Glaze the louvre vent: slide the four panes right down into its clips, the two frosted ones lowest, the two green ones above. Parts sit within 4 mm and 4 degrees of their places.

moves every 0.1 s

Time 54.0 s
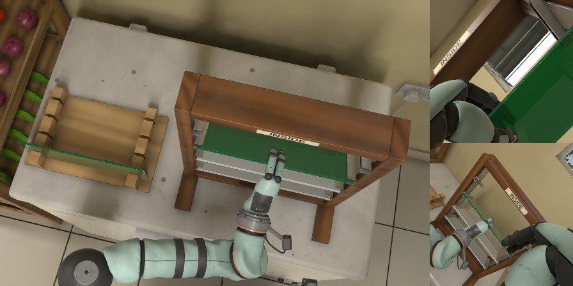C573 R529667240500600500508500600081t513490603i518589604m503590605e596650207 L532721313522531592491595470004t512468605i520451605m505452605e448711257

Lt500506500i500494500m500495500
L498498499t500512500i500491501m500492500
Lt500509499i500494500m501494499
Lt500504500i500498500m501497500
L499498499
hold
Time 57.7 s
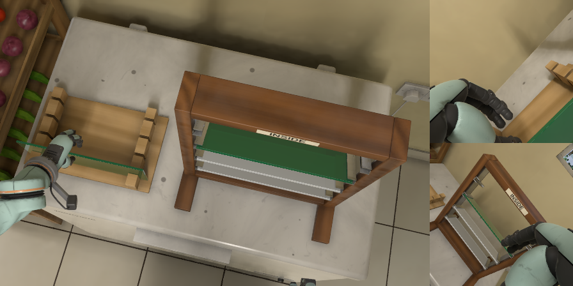C573 R529666240500600500508500600081t513490603i518589604m503590605e596651207 L427754324505598520478521405020t512477605i520444605m506444605e377689238

hold
hold
L502499499
L502500499
L501499499
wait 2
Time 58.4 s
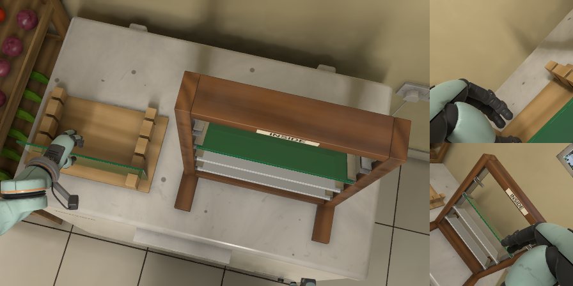C573 R529666240500600500508500600081t513490603i518589604m503590605e596651207 L427754324505598520478521405020t512477605i520444605m506444605e377689238

L500501499
L501504499
L501508500
L500513500
L500518499
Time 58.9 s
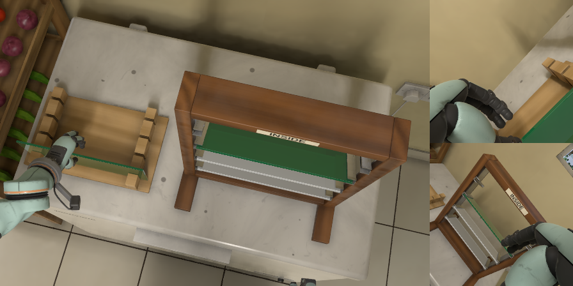C573 R529666240500600500508500600081t513490603i518589604m503590605e596651207 L427758325504598520478521405020t512477605i520444605m506444605e378692239

L501520499
L501522499
L501521499
L500515498500499500500
L500508498
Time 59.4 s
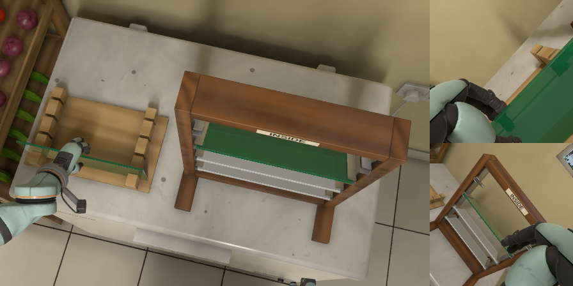C573 R529666240500600500508500600081t513490603i518589604m503590605e596651207 L427770325504598520478520405020t512477605i520444605m506444605e379700241

L500503499
hold
hold
Lt500495500i500502500m500503500
Lt500493500i500505500m500505500
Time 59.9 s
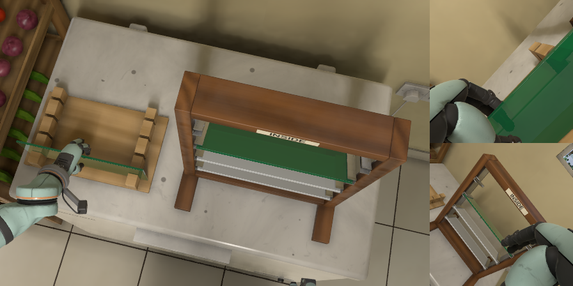C573 R529666240500600500508500600081t513490603i518589604m503590605e596651207 L427771325504598520479521404019t512476605i520445605m506445605e379701241

Lt500493500m500506500
Lt500493500i500505500m500506500
Lt500494500i500505500m500506500
Lt500493500i500505500m500506500
Lt500498499i500505500m500501499
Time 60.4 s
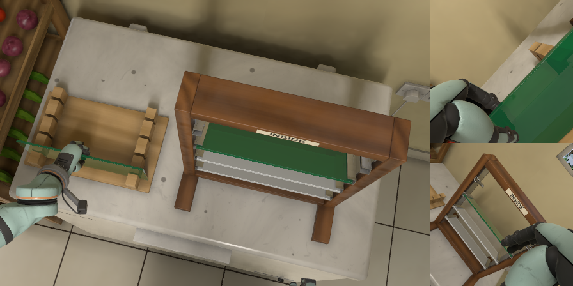C573 R529666240500600500508500600081t513490603i518589604m503590605e596651207 L427771325504598520479521404002t512468606i520452606m506453606e379701241

Li500504500
L501498499t502480492i498507497m499510495
L501494499t505465482i496514493m498517492
L500488499t507456471i495520488m497521487
L500477499t507458472e500484499
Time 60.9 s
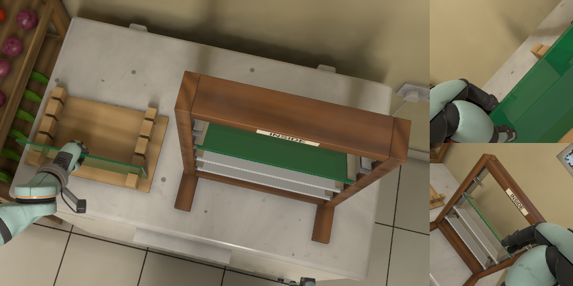C573 R529667241500600500508500600081t513490603i518589604m503590605e596651207 L427768325504598520479520404000t512465605i519454605m506454606e379700240

L501468499m497522486e500477498
L501459498
L501453498
L501451499
L501455499
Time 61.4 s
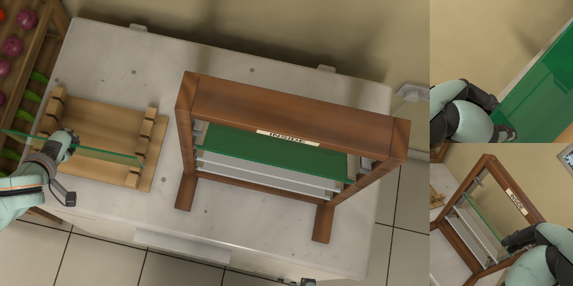C573 R529666240500600500508500600081t513490603i518589604m503590605e596650206 L427746325504598520479521404000t512465605i519454605m506454606e378686237

L500466498
L501478498
L501488499
hold
hold
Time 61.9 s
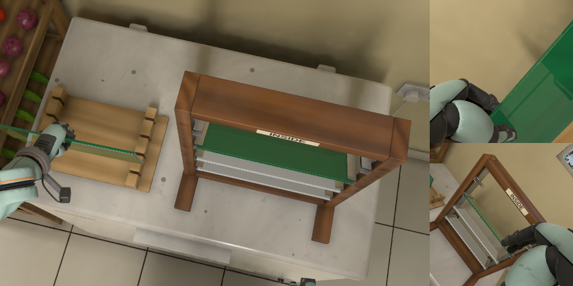C573 R529666240500600500508500600081t513490603i518589604m503590605e596650207 L427739325504598520479520404000t512465605i519454605m506454606e377682236

hold
L503493495502500500500
L506489490504500499500
L511481483507500498500
L516474476511500498500
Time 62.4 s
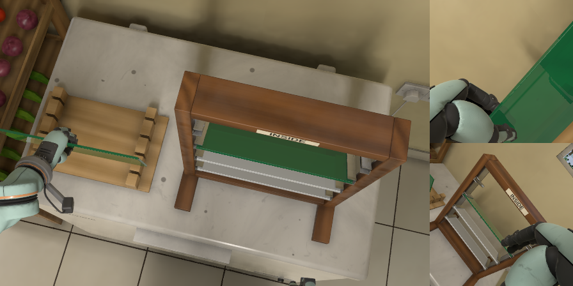C573 R529666240500600500508500600081t513490603i518589604m503590605e596650207 L431734320506596528479529406000t512465605i519454605m506454606e375681233

L522470471513500498500
L527468468514500497500
L531467470515500497500e497497495
L534469473514500497500e504496503
L537472476513500497500e510498511
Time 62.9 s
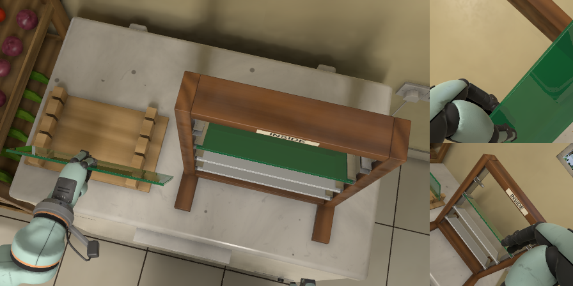C573 R529666240500600500508500600081t513490603i518589604m503590605e596650207 L447717306511584553482554418000t512465605i519454605m506454606e372679229

L540474479513500498500e515499518
L543475481513500498500e521499524
L546477483512500498500e529499529
L547478484512500498500e535500531
L547478484512500498500e540499530
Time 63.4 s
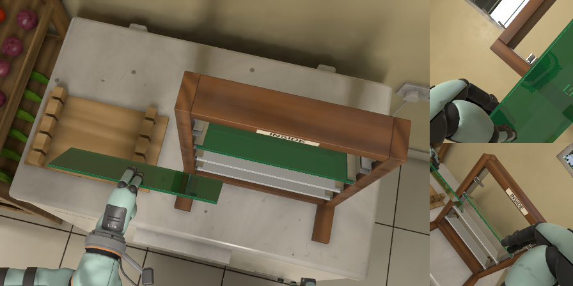C573 R529666240500600500508500600081t513490603i518589604m503590605e596651207 L471705297513570571484572432000t512465605i519454605m506454606e385679242

L547478485512500498500e544499528
L547478485511500498500e546503526
L546478485511500498500e547504522
L546478484512500498500e550503518
L546479484512500498500e551504514
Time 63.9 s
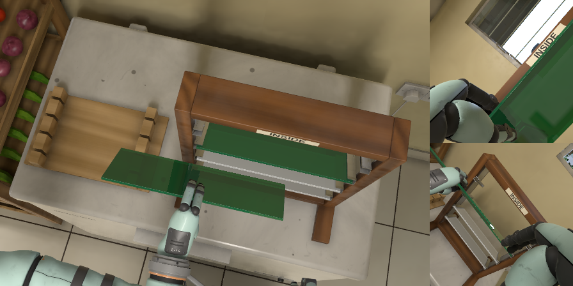C573 R529667240500600500508500600081t513490603i518589604m503590605e596650207 L497693290515553584488585449000t512465605i519454605m506454606e412680255

L546479485512500498500e551501509
L543480487512500498500e546501505
L540482488511501498500e542500501
L534486491509501498500e536498498
L528490496507500498500e529498497
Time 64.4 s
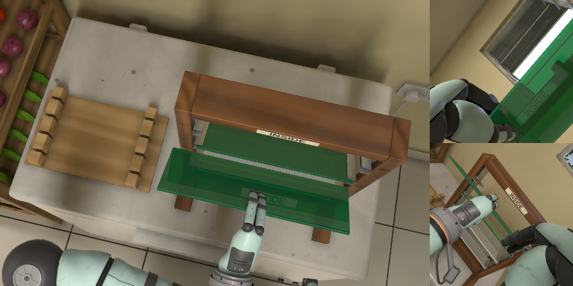C573 R529666240500600500508500600081t513490603i518589604m503590605e596650207 L520684285517536592491593466000t512465605i519454605m506454606e437680257

L522494500506500499500e522499497
L516497503504501499500t506459472i496519490e516499497
L510500506502501499500e509499498
L505502507502500500500e506497498
L501502505501500500500
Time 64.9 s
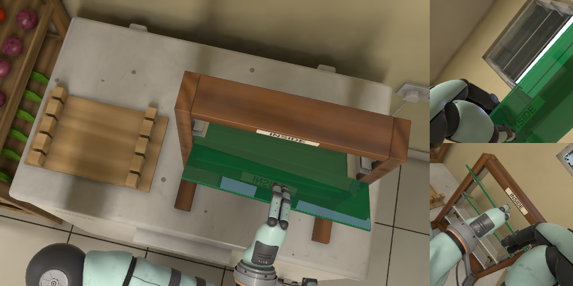C573 R529667240500600500508500600081t513490603i518589604m503590605e596650207 L527685289517530594492595471000t512465605i521454605m506454606e445680256

L499500503
hold
L499498499
hold
hold
hold
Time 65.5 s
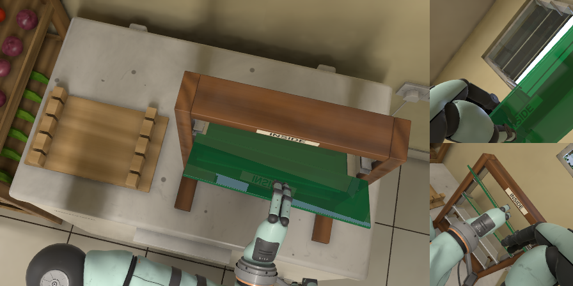C573 R529667240500600500508500600081t513490603i518589604m503590605e596650207 L528685289517531594492595470000t512465605i521454605m506454606e446680256

hold
hold
L496497498
hold
hold
hold
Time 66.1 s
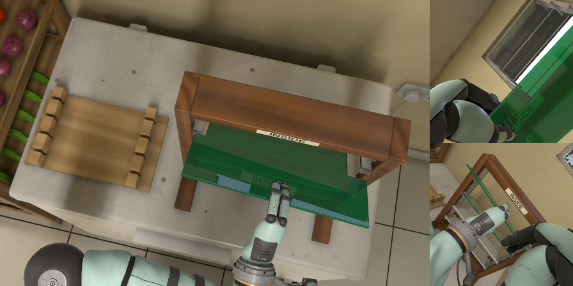C573 R529667240500600500508500600081t513490603i518589604m503590605e596650207 L527685289517531594492595470000t512465605i521454605m506454606e445680256

Lm497522484
L498498498500499498500
L498497498500497497500
L498497498500497496500
L498498499500498497500
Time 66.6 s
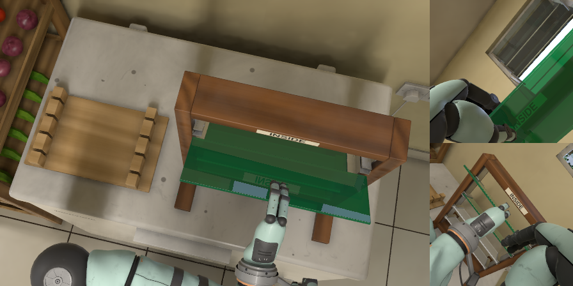C573 R529667240500600500508500600081t513490603i518589604m503590605e596650207 L527685289516531594497595470000t512465605i521454605m506454606e446682256

L499499500
L499499500
L499499500
hold
hold
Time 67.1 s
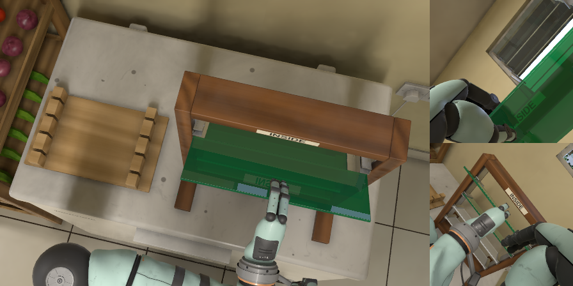C573 R529667240500600500508500600081t513490603i518589604m503590605e596650207 L527686290515531594497595470000t512465605i521454605m506454606e447683256

hold
L498498498500500499500
L498498499
L499499502499501499500
L500500504t508459472m497522485
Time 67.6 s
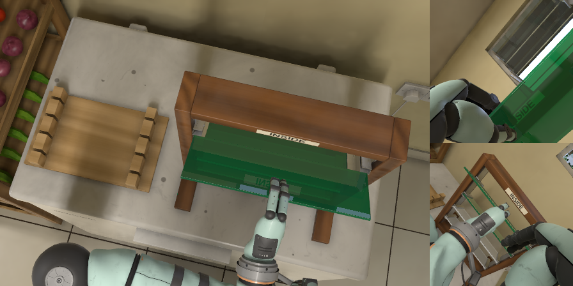C573 R529667240500600500508500600081t513490603i518589604m503590605e596650207 L527686291516532593498595468000t512465605i521454605m506454606e446683256

L501502507
L501504509e502497499
L501504508
L500502506
L499500503
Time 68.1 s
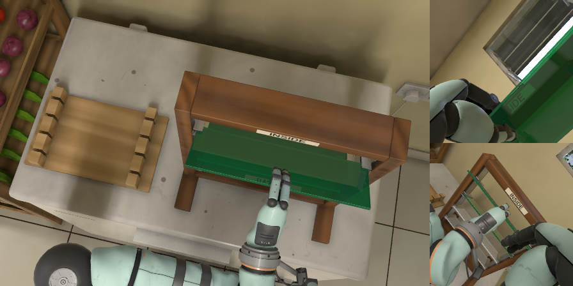C573 R529667240500600500508500600081t513490603i518589604m503590605e596651207 L528689296516532593498595468000t512465605i521454605m506454606e447683256

hold
hold
hold
L499500501
L500502505501500500500
L501506511501499500500
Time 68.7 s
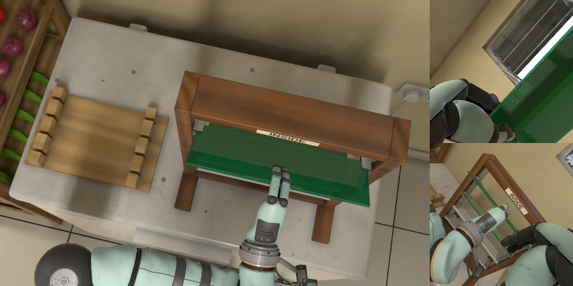C573 R529667240500600500508500600081t513490603i518589604m503590605e596651207 L529690298516531594498595469000t512465605i521454605m506454606e448683256

L503509516501499500500
L504511520e508501498
L504511521e508502498
L503511520e509503498
L502509517
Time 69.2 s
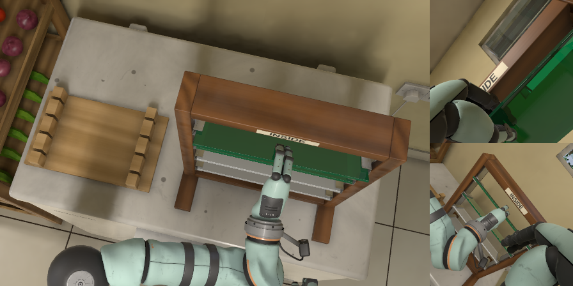C573 R529667240500600500508500600081t513490603i518589604m503590605e596650207 L531697309515531594498595469000t512465605i521454605m506454606e452685255

L501506512
L500503507
hold
hold
hold
Lt506467482i496514493m498518489
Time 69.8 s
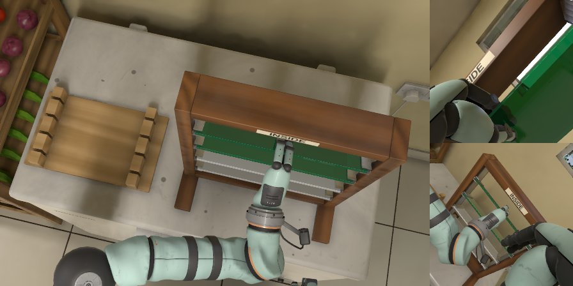C573 R529667240500600500508500600081t513490603i518589604m503590605e596650207 L532699313516531594498595469000t512466605i521454605m505454606e453686255

Lt502488496i498505498m499506497
Lt500501500i500499500m500499500
Li500499500
Lt500501500i500498500m500498500
Lt500501499i500498499m500498499
Lt500506499i500494500m500495499
Lt501511498i500490500m500492499
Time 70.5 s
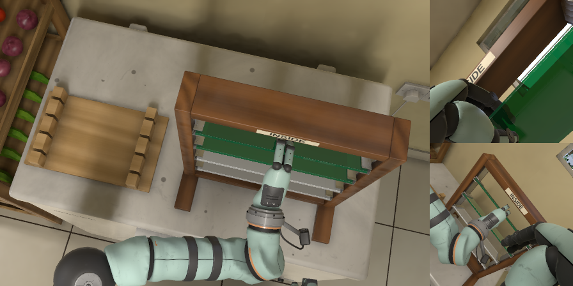C573 R529667240500600500508500600081t513490603i518589604m503590605e596650207 L532699313516531594498595469007t512470605i521450605m506450605e453686255

Lt501509499i499493501m500494500
Lt501504500i499498500
hold
L497496495i500501500
L496493489i500499500
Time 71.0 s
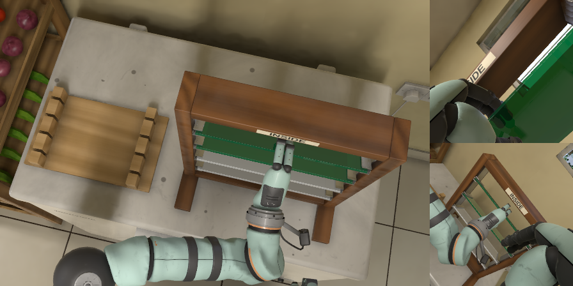C573 R529667240500600500508500600081t513490603i518589604m503590605e596650207 L532699312516531594498595469020t513477604i520445605m506444605e453686255

L495489481i500499500
L493485474t500503500i500497500m500497500e492493501
L492485470i500497500
L492486467
L491489466t500507500i500493500m500493500e492505503
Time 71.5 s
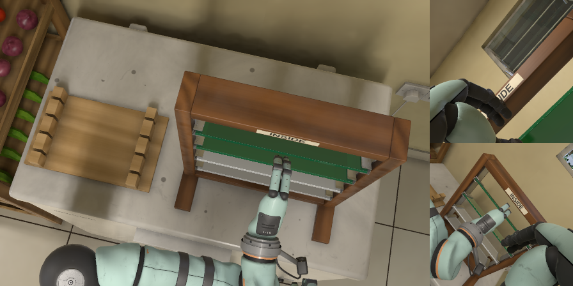C573 R529666240500600500508500600081t513490603i518589604m503590605e596650207 L529692298516531594498595469026t513480604i520441605m506441605e448685256

L491492466t500503500i500498500m500497500e497507502
L492495469t500507500i500494500m500493500e498509502
L493495474t500502500i500498500m500498500
L495497481t500507500i500493500m500494500
L496497488t500506500i500494500m500494500e502514501
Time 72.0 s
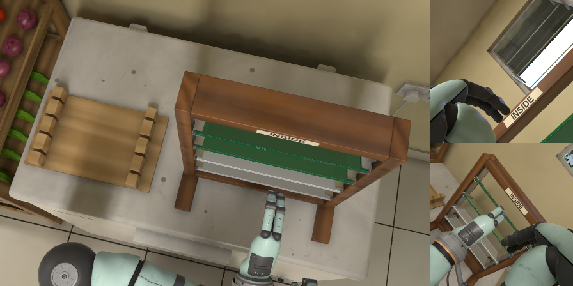C573 R529667240500600500508500600081t513490603i518589604m503590605e596650207 L525690284516531594498595469040t513487604i520435605m506434605e447690257

L497498494e500509501
hold
hold
hold
hold
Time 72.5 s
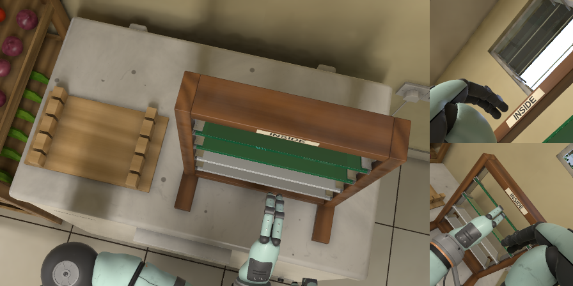C573 R529667240500600500508500600081t513490603i518589604m503590605e596650207 L525690283516531594498595469049t512491604i520430605m506429605e447692258

hold
hold
hold
hold
hold
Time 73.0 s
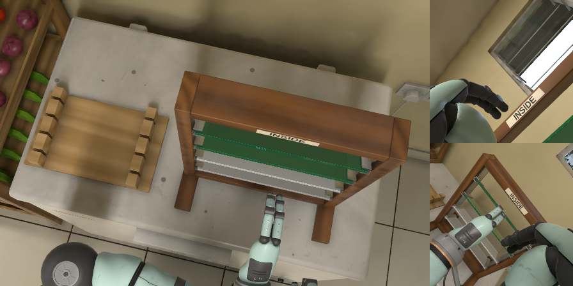C573 R529666240500600500508500600081t513490603i518589604m503590605e596650207 L525690283516531594498595469049t512492604i520430605m506429605e447692258

done
